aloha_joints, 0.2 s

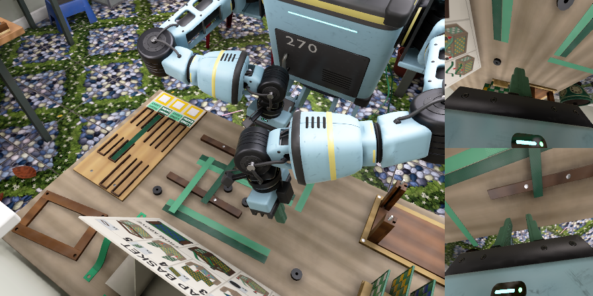R joints 100 20 -97 126 69 -89 106, 307 -40 54, 0 0 -100, 2 -100 0, 30. L joints 120 12 -109 80 89 -94 -17, 532 115 104, -3 39 -92, -100 -8 0, 0. Torso joints 404. Base. Camera 881 183 758, -53 -34 -78, -54 84 0
[2.099, 0.205, -1.907, 1.404, 1.557, -1.648, -0.305, 0.00, 1.744, 0.358, -1.700, 2.208, 1.211, -1.555, 1.850, 0.27, 0.404, 0.000, 0.000, 0.000]

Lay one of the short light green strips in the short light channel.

[2.099, 0.205, -1.907, 1.405, 1.557, -1.647, -0.305, 0.00, 1.716, 0.166, -1.696, 2.129, 1.206, -1.593, 1.954, 0.27, 0.404, 0.000, 0.000, 0.000]
